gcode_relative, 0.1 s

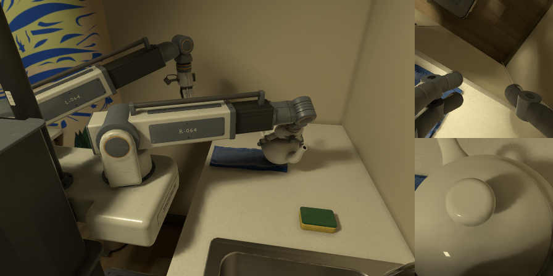R 380 -615 108, 58 14 -80, 24 -97 0, 126, tips 0 -76 145, 12 73 146, -12 74 146. L 469 -233 196, 0 0 -100, 86 50 0, 40, tips 0 29 145, 12 -28 146, -12 -28 147. Camera -500 -517 622, 85 17 -50, 19 -98 -2

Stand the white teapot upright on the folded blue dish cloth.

T1 G91 G1 X2.6 Y16.4 Z0.3 A0.0 B0.0 C0.7 S117.6
